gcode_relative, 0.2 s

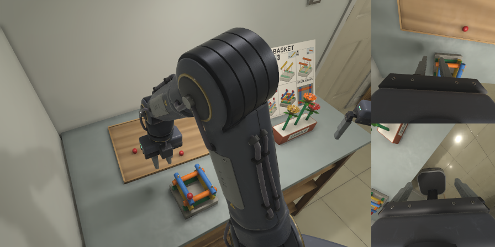R 442 -58 1049, 0 0 -100, 0 -100 0, 110. L 257 485 950, 0 -1 -100, 68 -73 0, 31. Base. Camera -128 320 1557, 67 17 -72, 28 -96 4

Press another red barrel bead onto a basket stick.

T2 G91 G1 X23.7 Y40.0 Z-11.8
